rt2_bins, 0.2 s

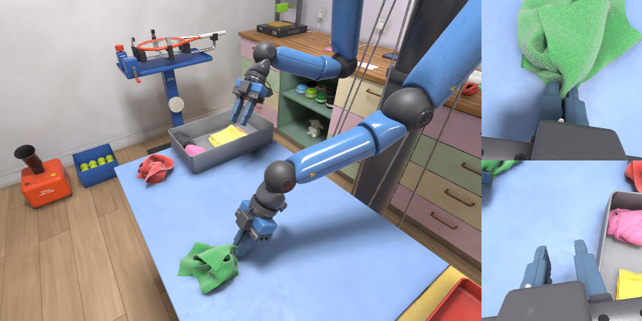R 454 -222 194, 63 23 -74, 34 -94 0, 29. L 654 68 20, 53 -4 -85, -7 -100 0, 8. Base. Camera 850 402 607, -42 -66 -62, -83 56 -3

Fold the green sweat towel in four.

0 128 129 129 128 128 130 176 129 128 134 128 128 128 244 128 128 128
